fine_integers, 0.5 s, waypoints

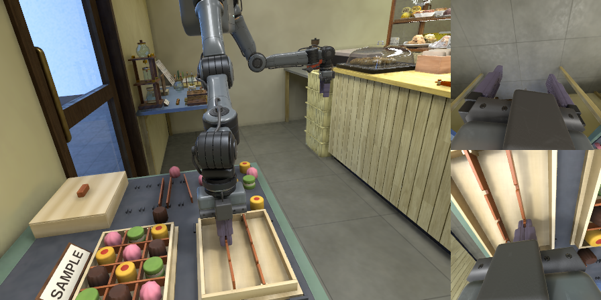R 134 -801 964, 0 -2 -100, -97 -26 0, 4. L 541 286 1037, 0 0 -100, 0 -100 0, 94. Base. Camera 231 -1260 1369, -16 91 -39, 99 14 -8
13363,-80058,96366,24835,-19024,215,372,54120,28561,103722,31413,-2,-1,9400,0,0,0

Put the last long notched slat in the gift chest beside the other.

13318,-80131,95191,24858,-19019,193,1878,54125,28585,103740,31416,-1,1,9400,-10,0,-3
